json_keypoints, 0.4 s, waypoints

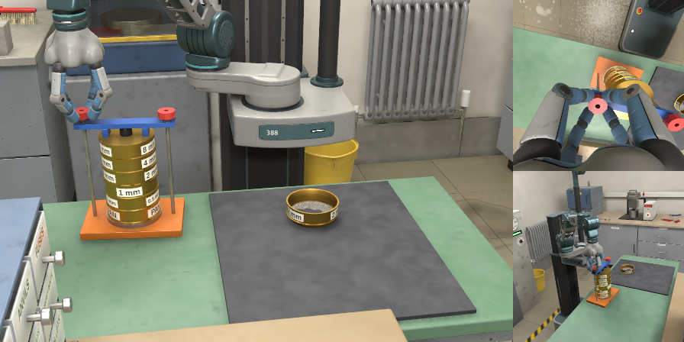R 404 -412 250, 0 0 -100, 52 85 0, 27, tips 0 -23 156, 21 0 157, 0 23 157, -24 0 156. Base. Camera 1612 -211 707, -89 10 -45, 11 99 0
{"arm": {"points": [403.6, -412.1, 369.5, 391.3, -432.1, 249.5, 415.8, -392.1, 249.5], "thumb": [0.0, -22.9, 156.4], "index": [21.4, 0.0, 156.9], "middle": [0.0, 23.0, 156.5], "ring": [-24.5, 0.0, 156.5]}, "base": [0.0, 0.0, 0.000]}

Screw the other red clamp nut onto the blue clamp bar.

{"arm": {"points": [404.5, -411.6, 368.5, 388.5, -413.2, 248.5, 420.6, -410.3, 248.5], "thumb": [0.0, -9.3, 150.4], "index": [0.3, -1.0, 145.9], "middle": [0.0, 2.3, 145.5], "ring": [-2.6, -1.0, 145.0]}}
